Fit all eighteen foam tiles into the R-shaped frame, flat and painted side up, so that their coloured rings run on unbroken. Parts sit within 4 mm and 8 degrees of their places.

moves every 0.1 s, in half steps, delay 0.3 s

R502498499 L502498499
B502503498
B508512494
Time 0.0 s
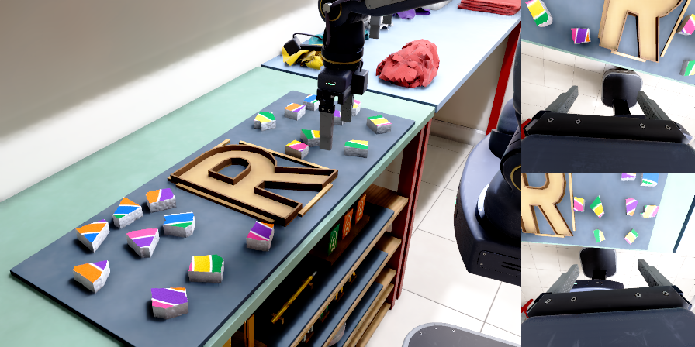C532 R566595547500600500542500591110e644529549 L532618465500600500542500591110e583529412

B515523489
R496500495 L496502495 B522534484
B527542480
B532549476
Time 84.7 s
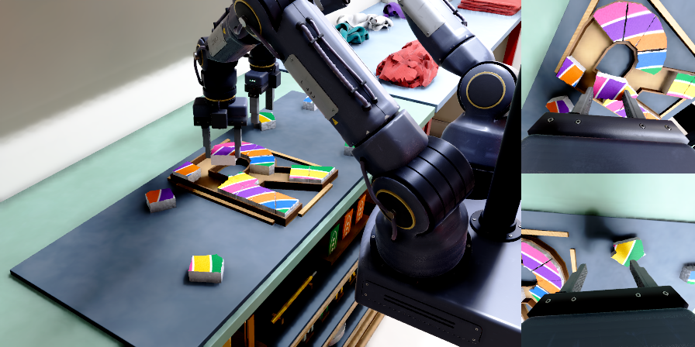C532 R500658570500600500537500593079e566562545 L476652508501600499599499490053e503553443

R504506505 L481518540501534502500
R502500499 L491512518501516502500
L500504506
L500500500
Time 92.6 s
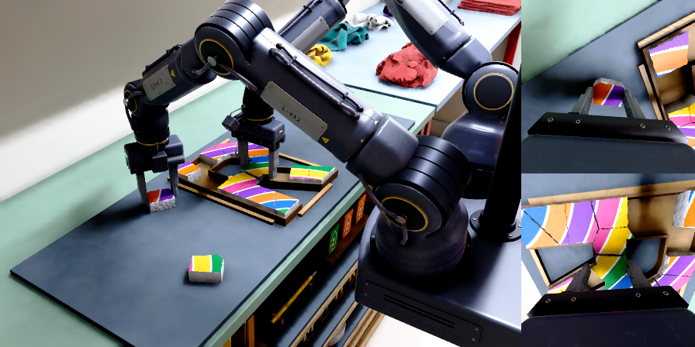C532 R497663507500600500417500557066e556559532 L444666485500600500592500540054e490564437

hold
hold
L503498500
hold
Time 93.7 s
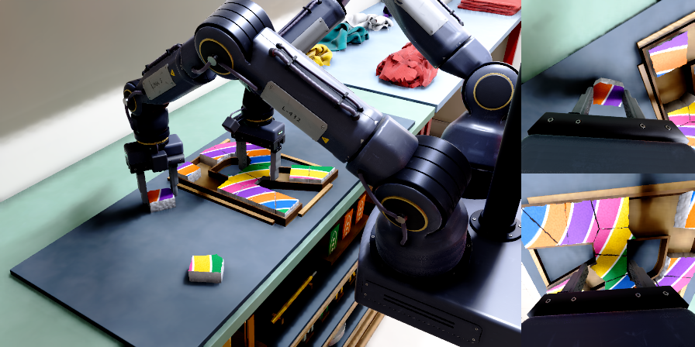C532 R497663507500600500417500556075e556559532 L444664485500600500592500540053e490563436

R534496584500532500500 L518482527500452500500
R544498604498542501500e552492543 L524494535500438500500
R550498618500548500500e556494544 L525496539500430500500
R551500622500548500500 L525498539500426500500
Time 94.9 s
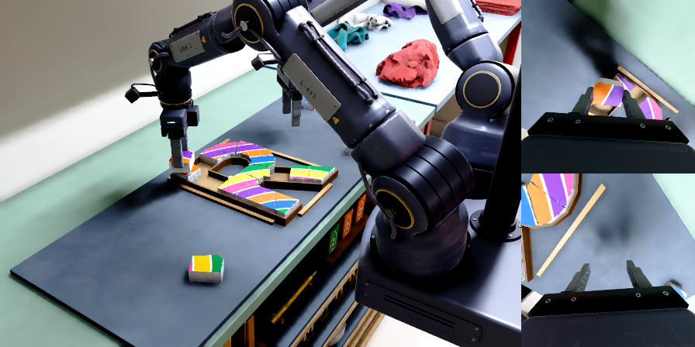C532 R519656563500600500480500598067e582553548 L455652504500600500498500600053e503559452

R547512617502546499500 L523502536502428499500
R543516603500540500500 L522510532500438500500
R533520579500532500500 L518518524500452500500
R519518547502520499500 L510518512501470502500
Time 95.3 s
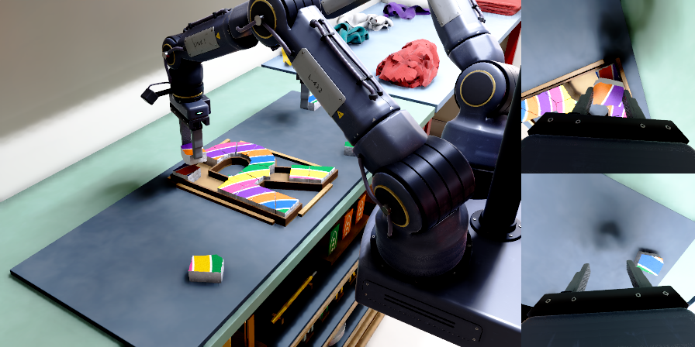C532 R530657590500600500517500599067e587557554 L460652513500600500445500584053e509561460

R510514521503510500500 L504514505501484502500
L503506500
R502500499
R499498498500500500500
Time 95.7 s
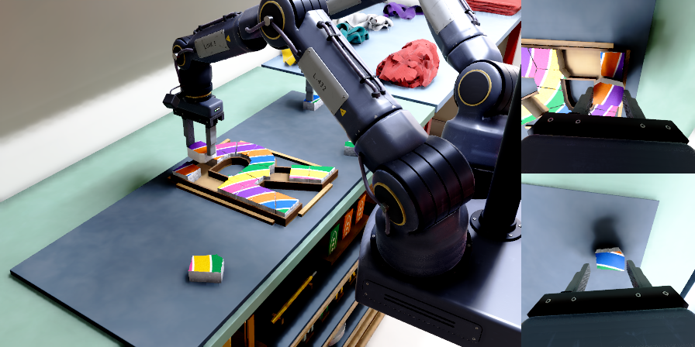C532 R537661609500600499541501591067e587566560 L464656519500600500419500558053e512565465

R500498497 L500500497
hold
hold
hold
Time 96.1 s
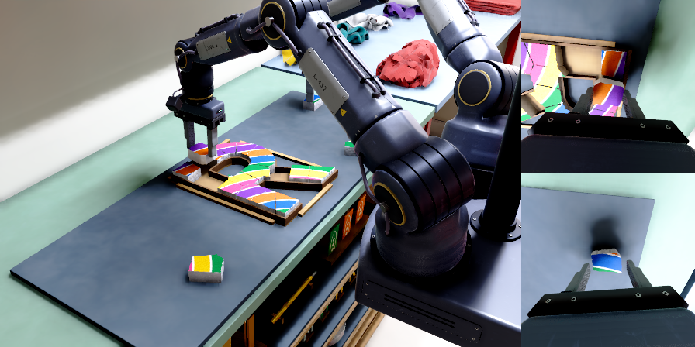C532 R538662610500600500542500591067e587566560 L464657519499600500417499556053e512565466

L499498496
R499496496
L499498496
hold
hold
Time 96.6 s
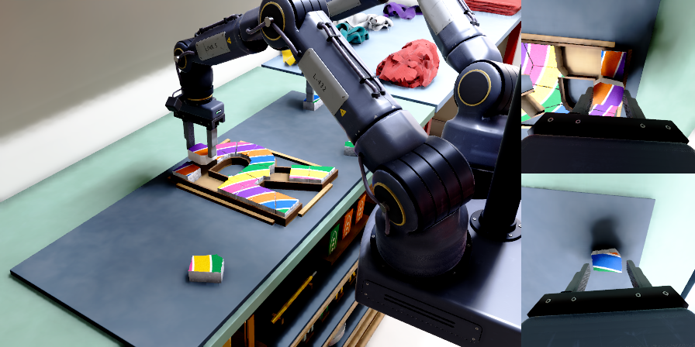C532 R538662609500600500542500591067e587566560 L464657519499600500417499556053e512565466

hold
R500500497 L502498496
R500506497 L503498495499498498500
R500508497500502500500 L503502495
R500508497 L502506496
R500506497 L500510497
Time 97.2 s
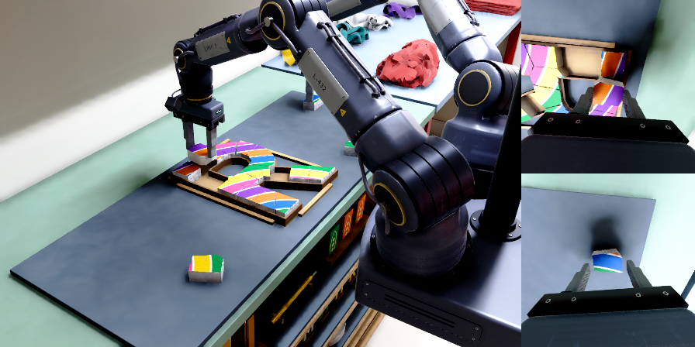C532 R537662609500600500542500591067e587566560 L464657519500600500417500556053e512565466

R500506497 L500510497
R500506497 L500510500
R500496497 L500498497
hold
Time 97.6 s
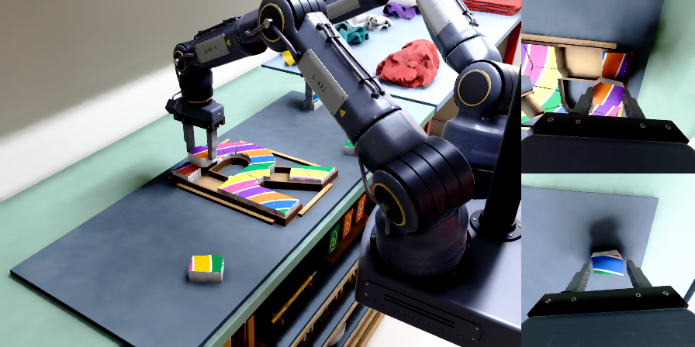C532 R537664609500600500543500590067e587567561 L464659518500600499417500556053e512566466

L500498497
hold
hold
hold
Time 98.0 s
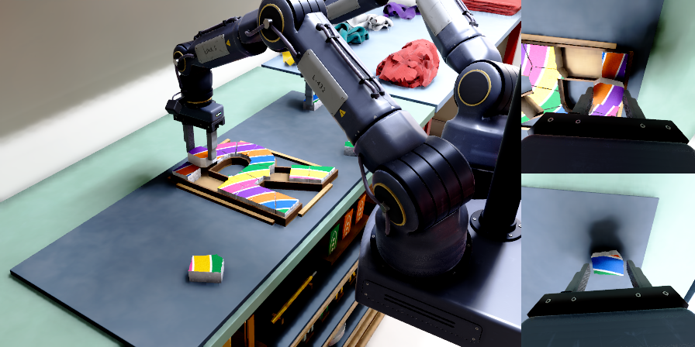C532 R537664609500600500543500590067e586568561 L464659518500600500417500556053e512566466

hold
R502502499 L500492497503500500500
R503506497 L502490499
R503504497502500499500 L503492500
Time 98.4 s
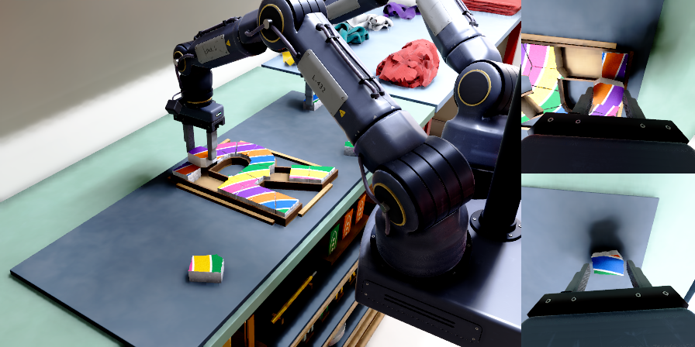C532 R537664609500600500543500590067e586567561 L464659519500600500417500556053e512566466

L504498502500502500500
L502502499
L500504497
L500504497
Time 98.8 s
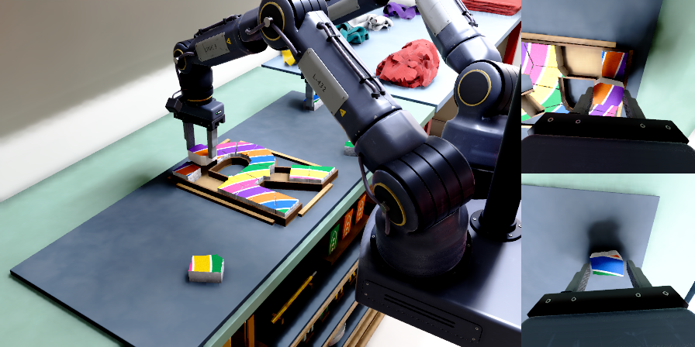C532 R537665609500600500543500590067e586568561 L464657519500600501417500556053e512565465

L500504497
L500506497
L500510497
L500498497
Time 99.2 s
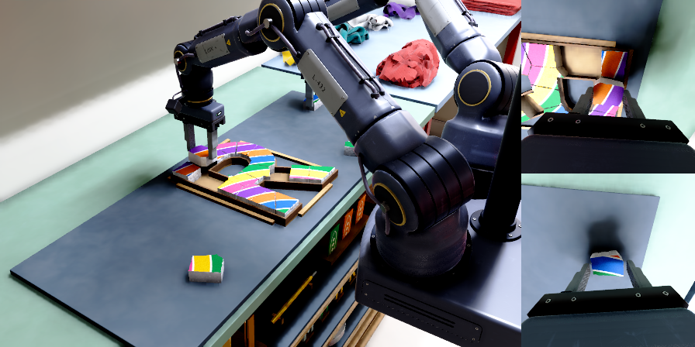C532 R537665609500600500543500590067e586568561 L464658519500600501417500556053e512566466

hold
hold
hold
hold
